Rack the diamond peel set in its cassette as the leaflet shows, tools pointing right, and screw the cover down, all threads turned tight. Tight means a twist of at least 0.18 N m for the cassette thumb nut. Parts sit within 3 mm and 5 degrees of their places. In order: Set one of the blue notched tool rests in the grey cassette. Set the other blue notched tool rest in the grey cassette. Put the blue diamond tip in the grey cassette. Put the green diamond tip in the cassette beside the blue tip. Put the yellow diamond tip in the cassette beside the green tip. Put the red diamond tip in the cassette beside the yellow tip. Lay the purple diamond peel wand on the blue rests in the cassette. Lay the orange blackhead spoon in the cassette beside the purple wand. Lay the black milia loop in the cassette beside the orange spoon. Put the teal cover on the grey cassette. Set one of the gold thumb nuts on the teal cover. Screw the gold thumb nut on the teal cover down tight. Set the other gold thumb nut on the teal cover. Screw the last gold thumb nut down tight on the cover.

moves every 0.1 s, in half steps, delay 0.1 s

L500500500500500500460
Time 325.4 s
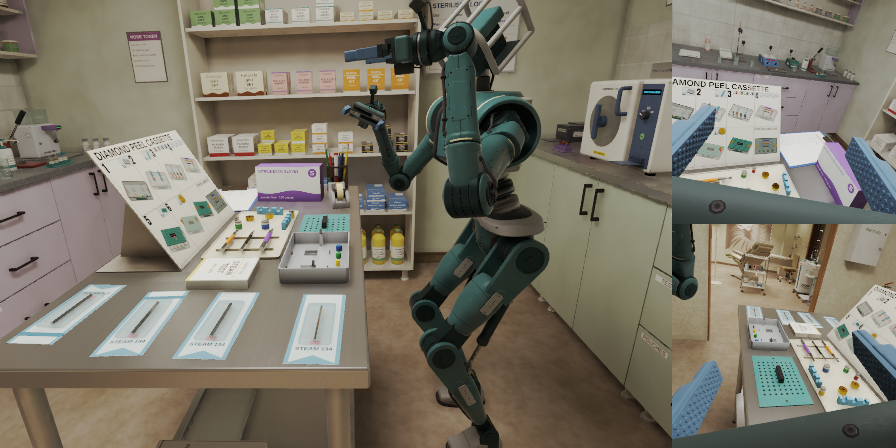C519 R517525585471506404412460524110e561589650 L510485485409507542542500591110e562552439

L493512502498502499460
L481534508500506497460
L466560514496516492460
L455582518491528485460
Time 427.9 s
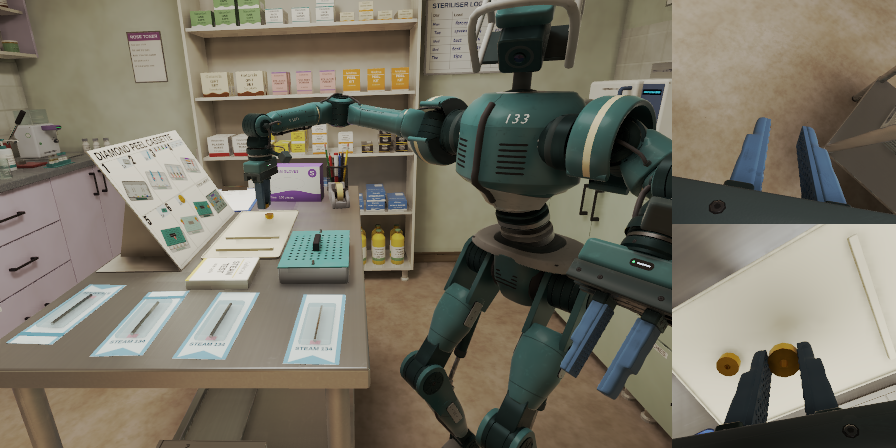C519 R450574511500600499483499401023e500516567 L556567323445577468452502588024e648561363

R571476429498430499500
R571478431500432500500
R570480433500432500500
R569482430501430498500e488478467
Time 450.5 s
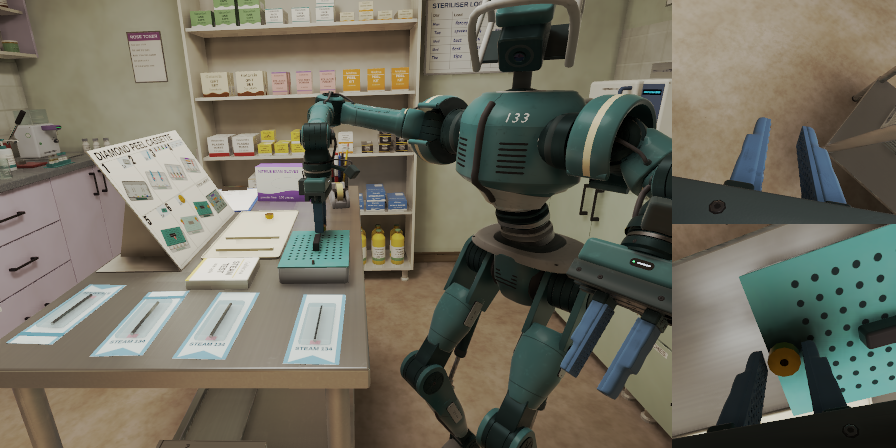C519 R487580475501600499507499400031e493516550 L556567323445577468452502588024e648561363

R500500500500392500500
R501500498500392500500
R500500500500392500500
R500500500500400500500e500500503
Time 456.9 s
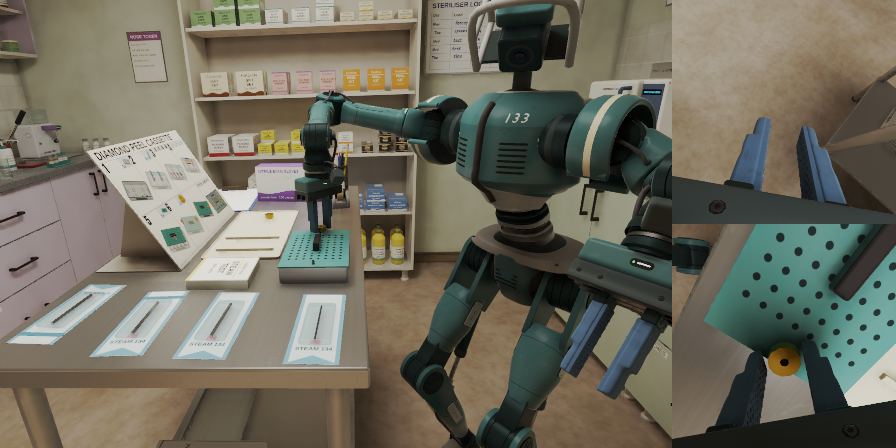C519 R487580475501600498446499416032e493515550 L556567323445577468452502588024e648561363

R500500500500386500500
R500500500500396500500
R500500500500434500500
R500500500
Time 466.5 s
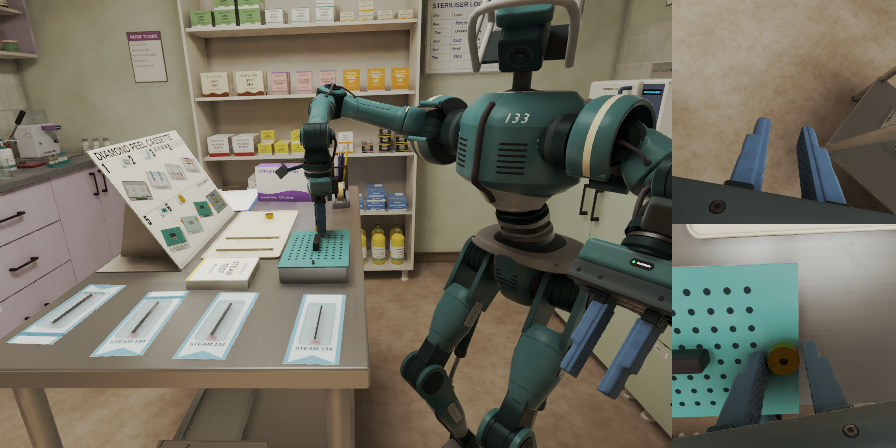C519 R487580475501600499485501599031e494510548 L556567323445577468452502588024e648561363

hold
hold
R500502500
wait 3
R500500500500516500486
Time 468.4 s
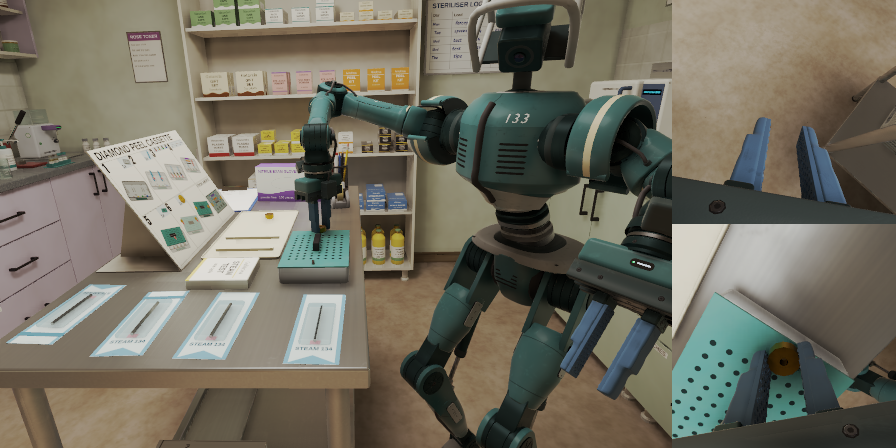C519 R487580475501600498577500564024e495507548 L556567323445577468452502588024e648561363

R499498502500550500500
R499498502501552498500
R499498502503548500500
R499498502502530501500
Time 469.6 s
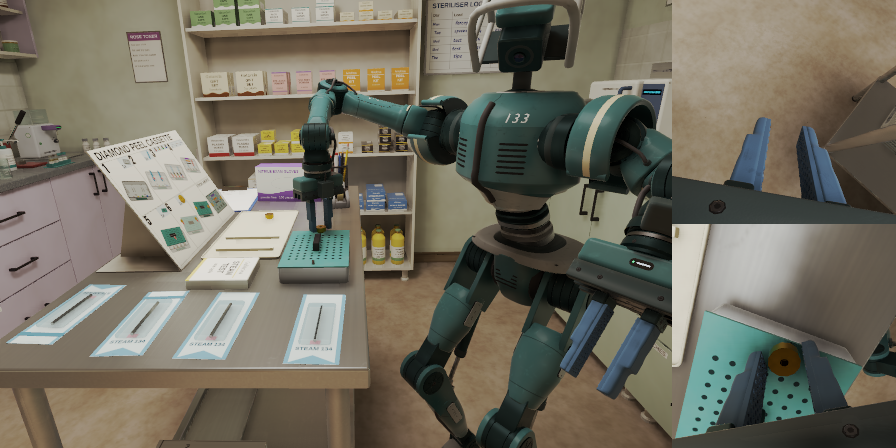C519 R487580475501600499575500566031e495507548 L556567323445577468452502588024e648561363

R500500500500408500500
R500502500500410500500e499504502
R501500498500410500500
R501500498500414500500
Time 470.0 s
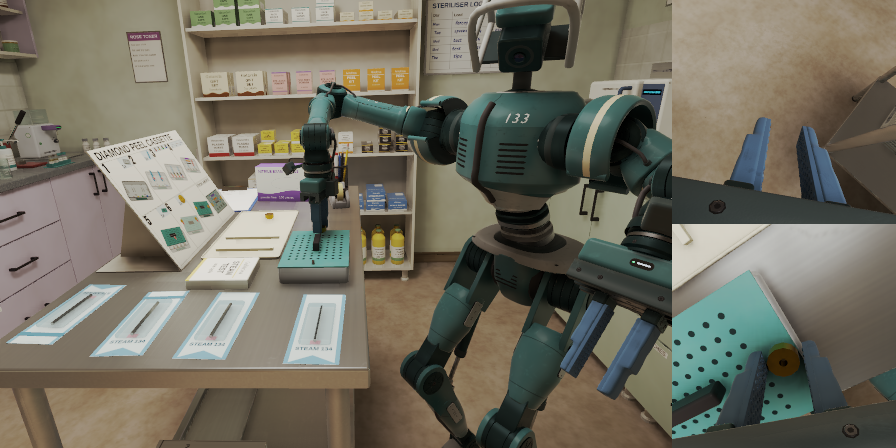C519 R487580475501600499517501599031e494509548 L556567323445577468452502588024e648561363

R500500500500446500500
hold
hold
R500500500500500500500
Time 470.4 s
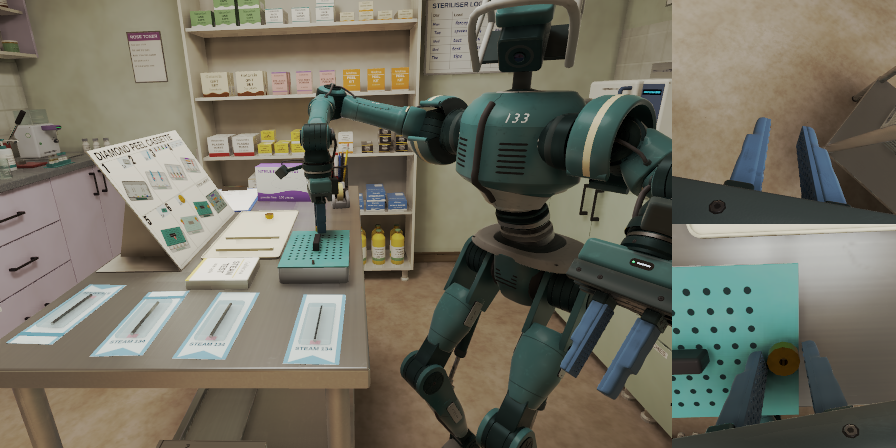C519 R487580475501600499484501599031e494510548 L556567323445577468452502588024e648561363

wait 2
R500500500500516500486
R500500500500534500500
R500500500500546500500
R499500502500550500500e503490500
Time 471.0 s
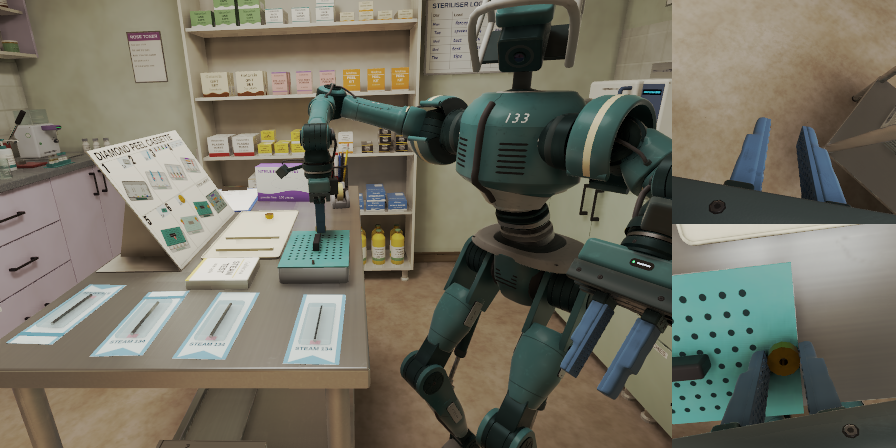C519 R487580475501600499500501600025e494510549 L556567323445577468452502588024e648561363

R499500502500552500500
R499500502500552500500
R499500502500552500490
R499500502500552500500
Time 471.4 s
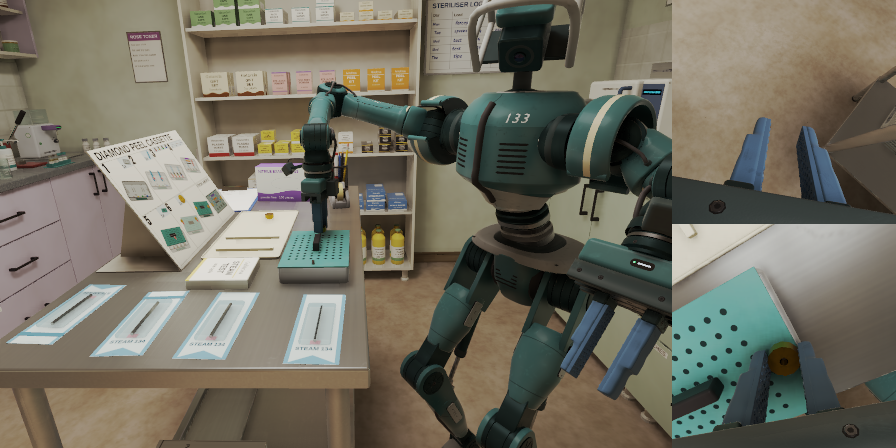C519 R487580475501600498538501593025e494508548 L556567323445577468452502588024e648561363

R499500502500552500500
R499500502500552500500
R499500502502554501500e503490497
R499500502502550501500
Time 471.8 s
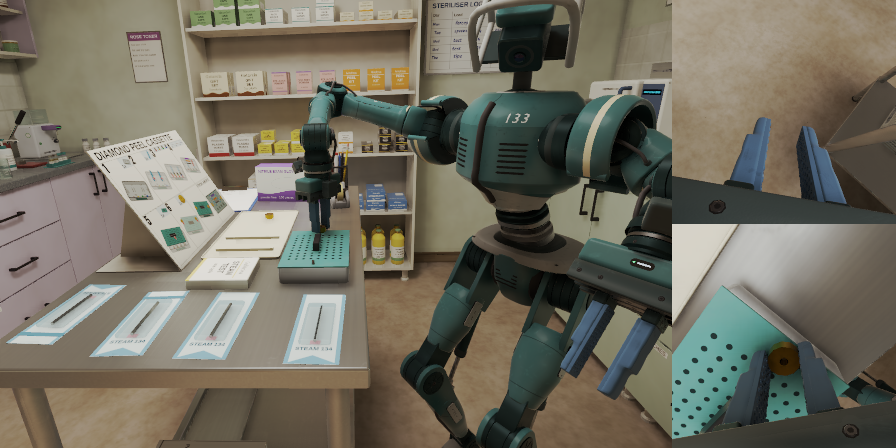C519 R487580475501600498570500572025e494507548 L556567323445577468452502588024e648561363

R499500502500538500500
R500500500500526500500
R500500500500520500500
R500500500500518500500
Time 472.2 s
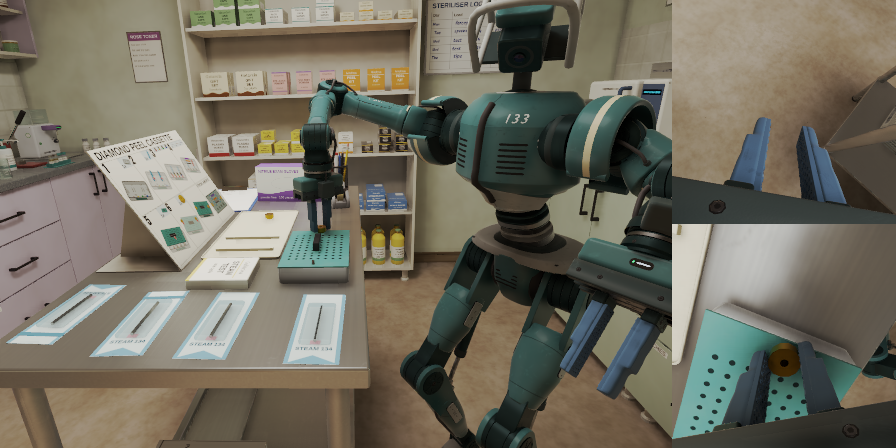C519 R487580475501600498585500552025e495507548 L556567323445577468452502588024e648561363

R500500500500518500500
R500500500500518500500
R500500500500518500500
R500500500500518500500
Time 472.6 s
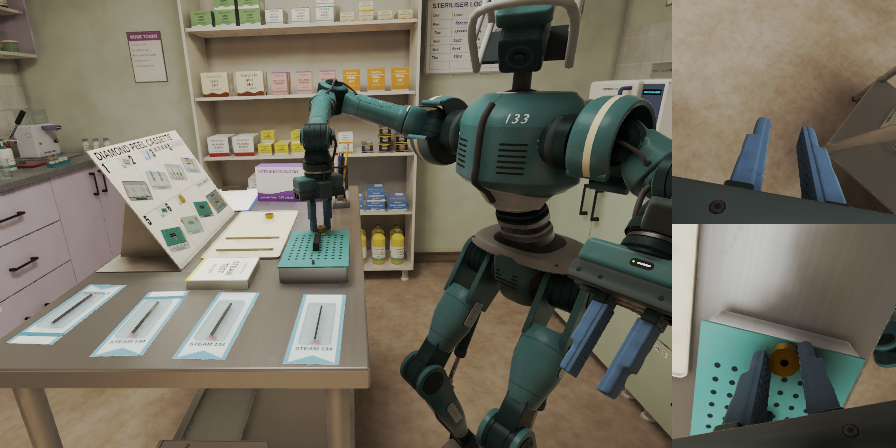C519 R487580475501600498592500540025e495506548 L556567323445577468452502588024e648561363

R500500500500516500500
R500500500500516500500
R500500500500516500500
R500500500500516500500
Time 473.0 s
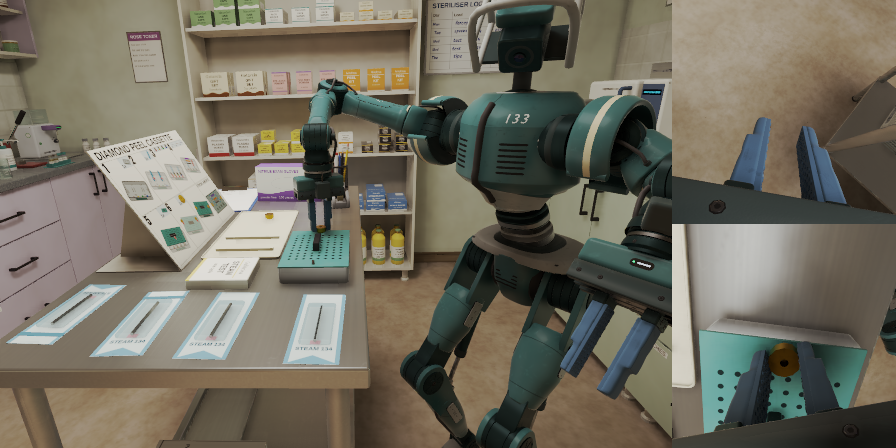C519 R487580475501600498596500528024e495506548 L556567323445577468452502588024e648561363

R500500500500510500500e501492496
hold
hold
hold
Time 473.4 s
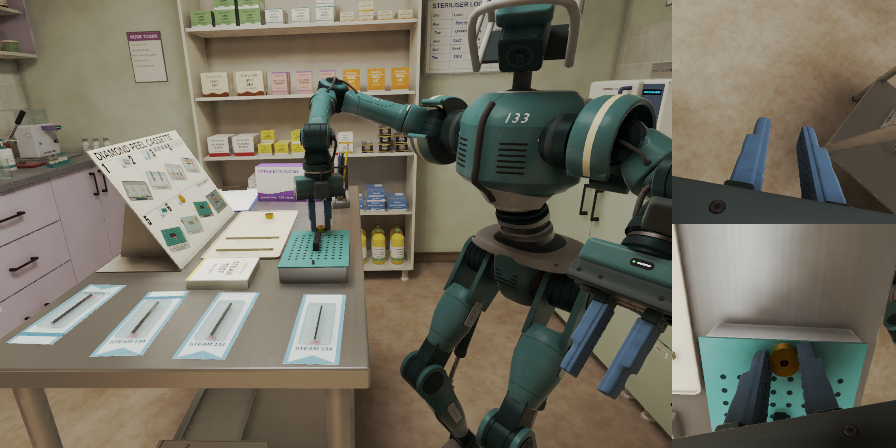C519 R487580475501600498597499523023e495505548 L556567323445577468452502588024e648561363

R500500500500484500510
R500500500500464500508
R500500500500440500500
R500500500500422500500
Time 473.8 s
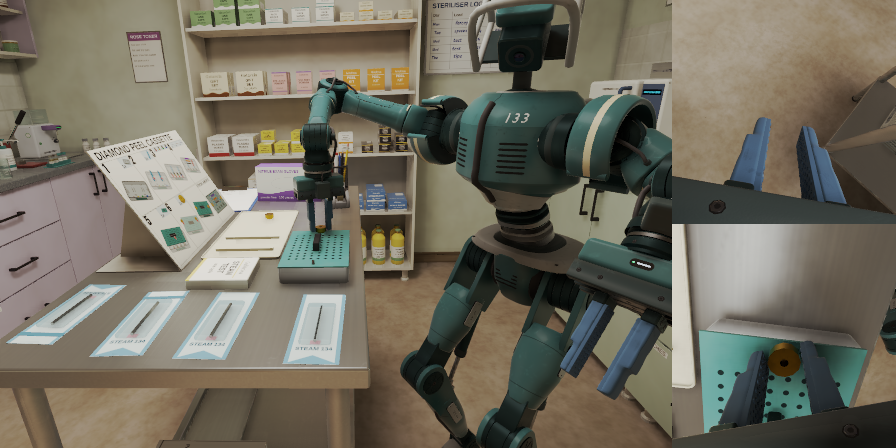C519 R487580475501600498592500540031e495506548 L556567323445577468452502588024e648561363

R500500500500412500500
R500500500500410500500
R500500500500408500500e499504502
R500500500500408500500
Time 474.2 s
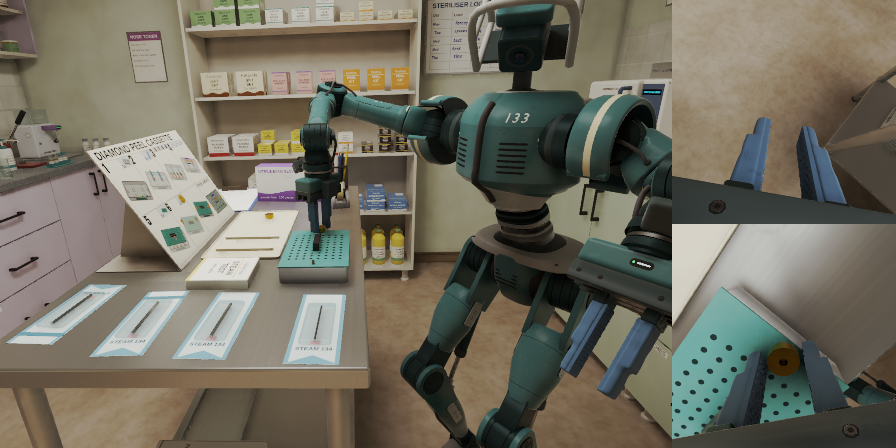C519 R487580475501600499549501587031e494508548 L556567323445577468452502588024e648561363

R500500500500408500500
R500500500500416500500
R500500500500446500500
hold
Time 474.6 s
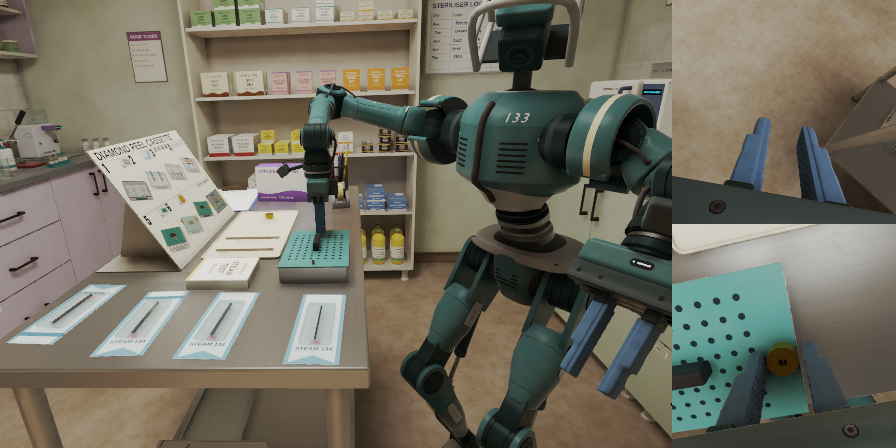C519 R487580475501600499488501599031e494510549 L556567323445577468452502588024e648561363

hold
hold
R500500500500518500486
R500500500500534500500e503492500
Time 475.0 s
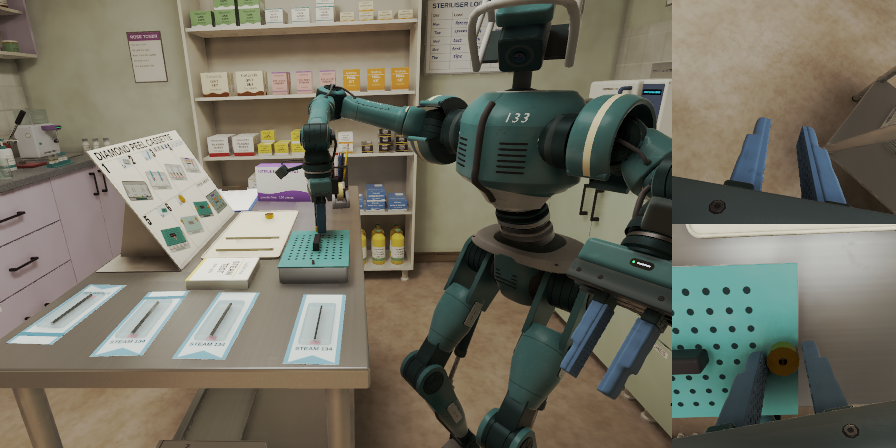C519 R487580475501600499486501599031e494510549 L556567323445577468452502588024e648561363

R500500500500544500500
R499500502500550500500
R499500502500554500500
R500500500500552500500
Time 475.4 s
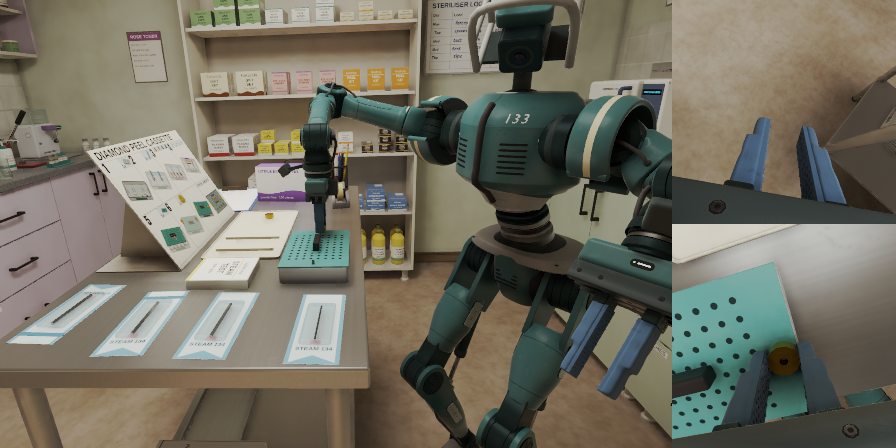C519 R487580475501600498519501598026e494509548 L556567323445577468452502588024e648561363

R500500500500538500500
R500500500500524500490
R500500500500518500500
R500500500500516500500
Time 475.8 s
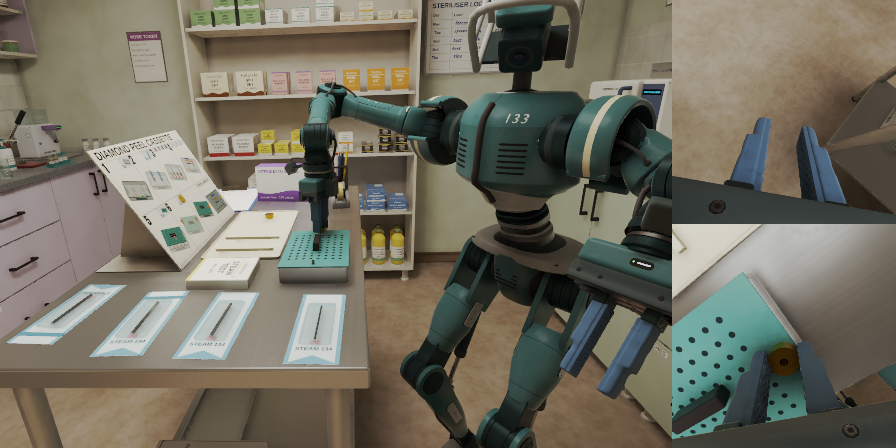C519 R487580475501600498544501590024e494509548 L556567323445577468452502588024e648561363

R500500500500516500500e501492498
R500500500500518500500
R500500500500532500500
R500500500500544500500
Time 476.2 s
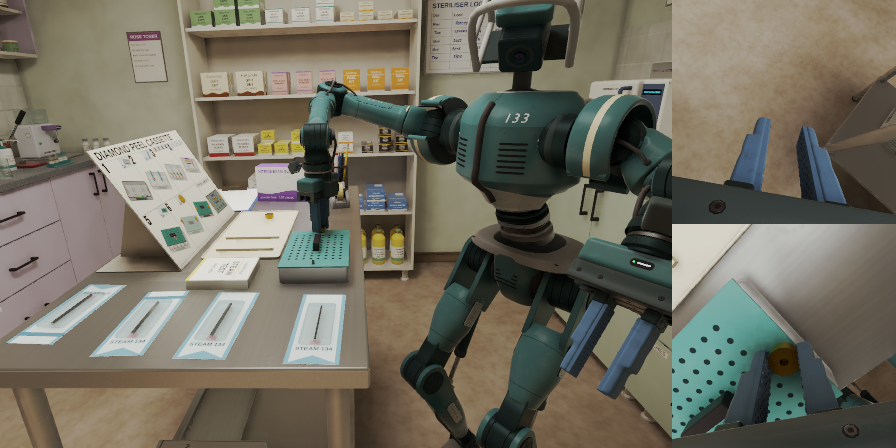C519 R487580475501600498555501583024e494508548 L556567323445577468452502588024e648561363

R500500500500498500500
hold
hold
hold
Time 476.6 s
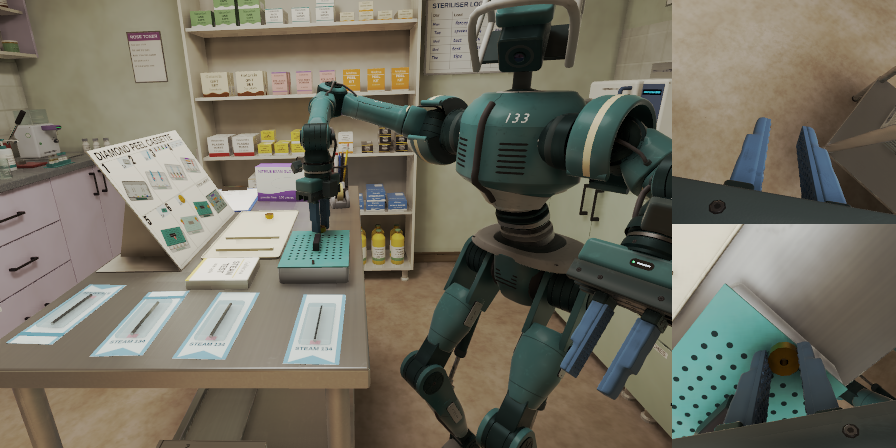C519 R487580475501600498559501581023e494508548 L556567323445577468452502588024e648561363

hold
R500500500500502500500
R500500500500508500500
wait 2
R500500500500502500514
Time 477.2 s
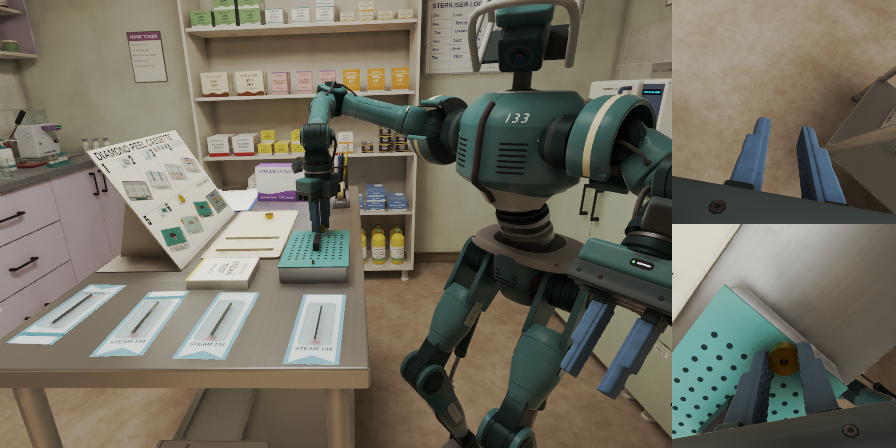C519 R487580475501600498561501579023e494508548 L556567323445577468452502588024e648561363

hold
hold
hold
hold
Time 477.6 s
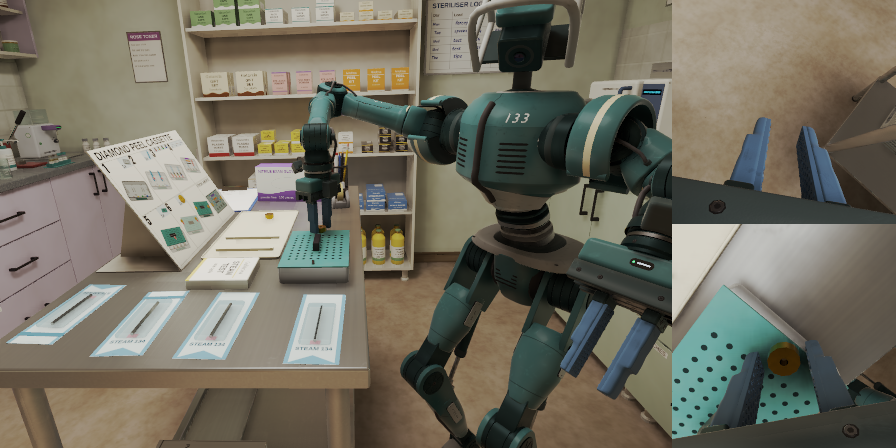C519 R487580475501600498561501579037e494508548 L556567323445577468452502588024e648561363

hold
R500478500500500500503
R497458503500494500500
R482456522500466500500
R466468542500432500500
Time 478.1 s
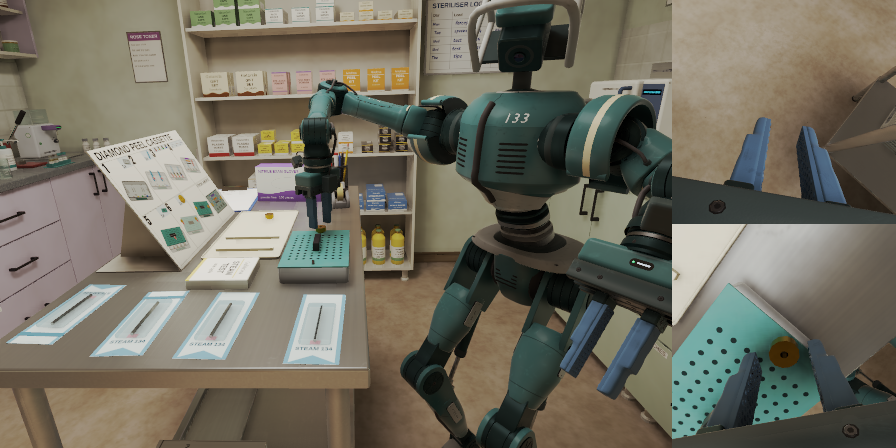C519 R487574475501600498557501582040e496507551 L556567323445577468452502588024e648561363

R461482551500412500500e513510544
R461490551500402500500
R463494549500400500500
R463498549500398500500
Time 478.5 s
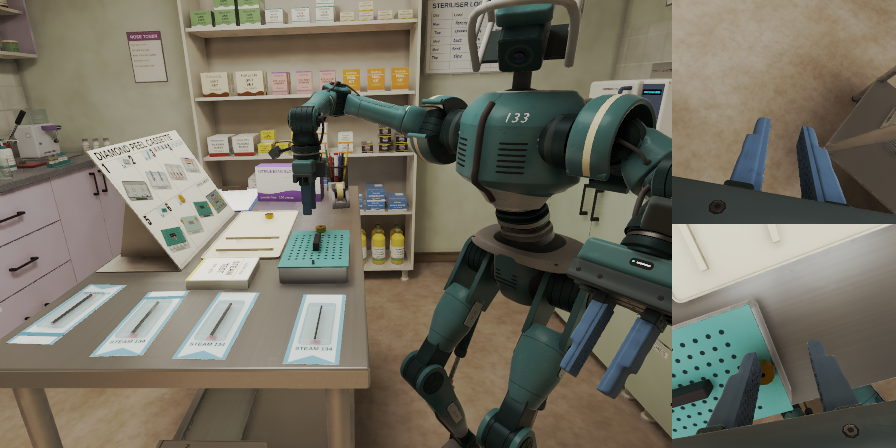C519 R478571486501600498496502600040e498510560 L556567323445577468452502588024e648561363

R463500549500398500500
R461500548500400500500e513512529
R460500550500398500500
R463500549500398500500
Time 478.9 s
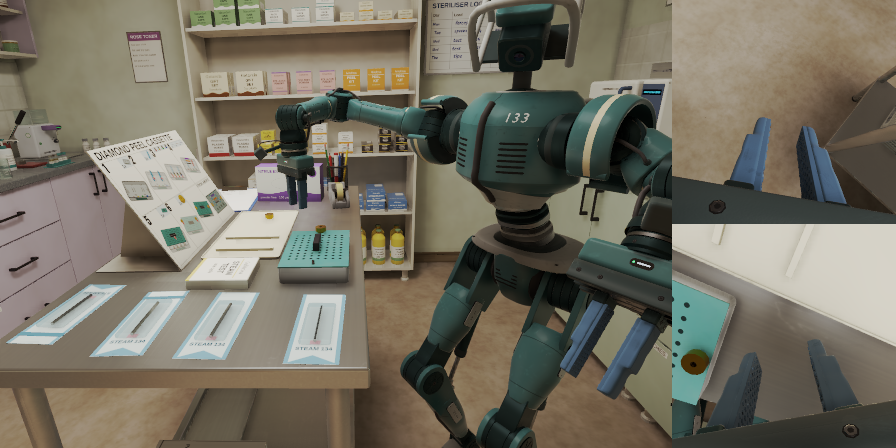C519 R470571497502600498429503570040e501514566 L556567323445577468452502588024e648561363

R463500549500398500500
R461502551500398500500
R463502549500400500500e511510519
R463502549500398500500e510504516
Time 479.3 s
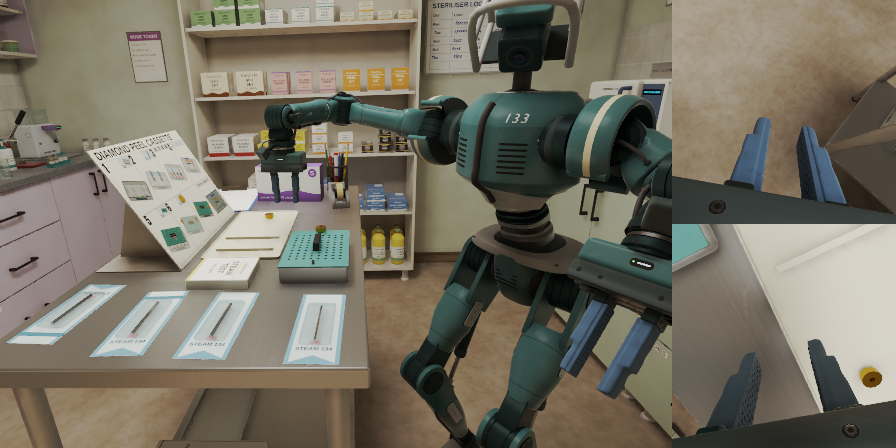C519 R462571508502600499400502503040e503517571 L556567323445577468452502588024e648561363

R461502548499398502500
R461504548498398499500
R463506549498400499500
R463506549500398500500
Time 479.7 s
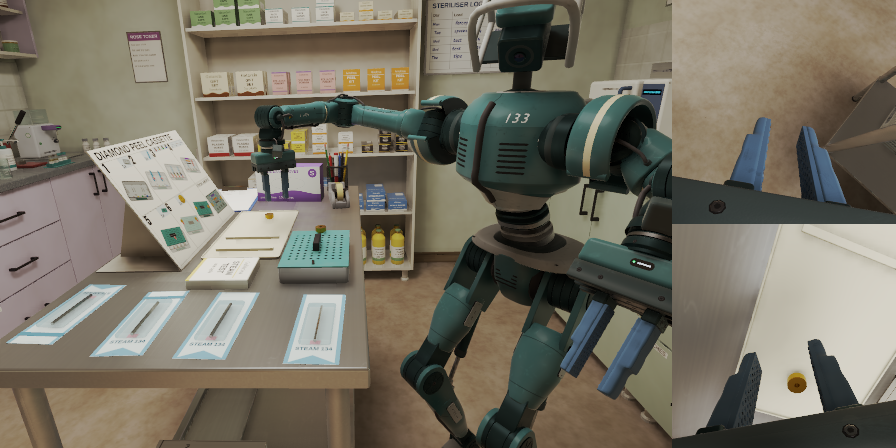C519 R453571518502600498425500434040e504519573 L556567323445577468452502588024e648561363

R464508551500398500500
R463510549500404500500e503500503
R469520544500432500500
R477522535500460500500
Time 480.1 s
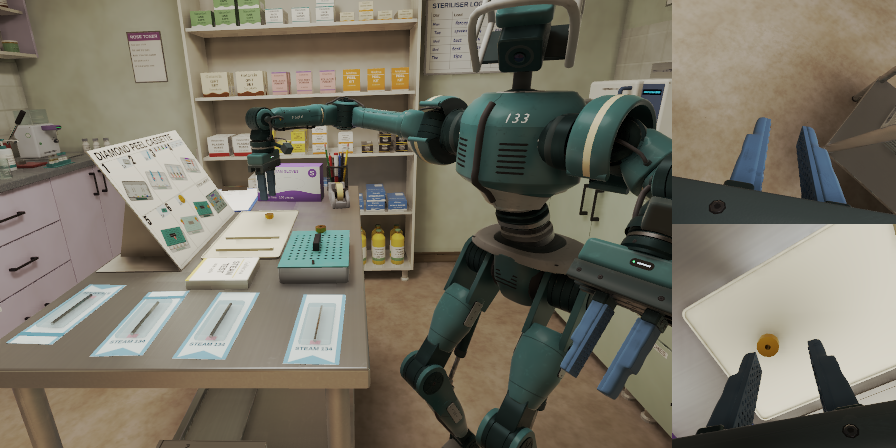C519 R445574529502600499485499401040e505520574 L556567323445577468452502588024e648562363

R488516521500482500500
hold
hold
hold
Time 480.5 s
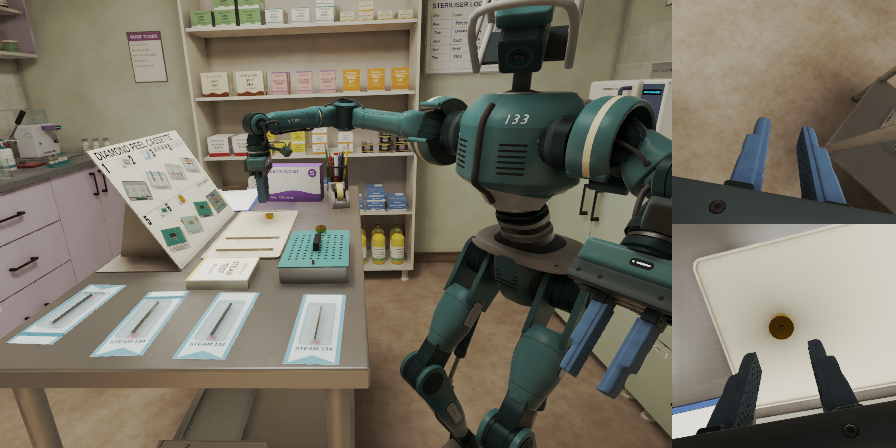C519 R443576532502600499497499400040e505521574 L556567323445577468452502588024e648562363

hold
R503514500
R507530501499500502500
R509546502
R510550500
